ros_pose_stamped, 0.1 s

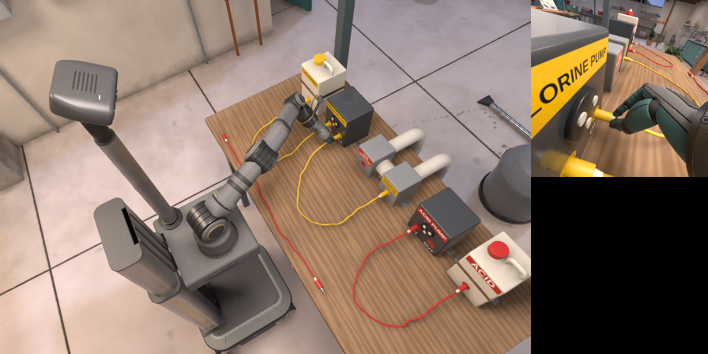R 627 134 915, 53 -8 -84, -15 -99 0, 0, tips 10 31 104, 14 45 106, 6 38 53. Base. Camera 91 -540 2106, 17 48 -86, 87 -48 -10
pose: {position: {x: 0.6266, y: 0.1337, z: 0.9151}, orientation: {x: 0.957, y: -0.073, z: 0.279, w: 0.021}}
gripper: {position: 0.0000}
thumb: {thumb_x: 0.0096, thumb_y: 0.0309, thumb_z: 0.1044}
index: {index_x: 0.0136, index_y: 0.0454, index_z: 0.1061}
middle: {middle_x: 0.0055, middle_y: 0.0379, middle_z: 0.0527}
base: {forward: 0.0000, left: 0.0000, turn_left: 0.000}

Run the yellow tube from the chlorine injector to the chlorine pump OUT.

pose: {position: {x: 0.6248, y: 0.1318, z: 0.9130}, orientation: {x: 0.957, y: -0.071, z: 0.281, w: 0.019}}
thumb: {thumb_x: 0.0151, thumb_y: 0.0530, thumb_z: 0.0950}
index: {index_x: 0.0187, index_y: 0.0197, index_z: 0.0939}
middle: {middle_x: 0.0055, middle_y: 0.0380, middle_z: 0.0526}
base: {forward: 0.0004, left: 0.0000, turn_left: 0.000}
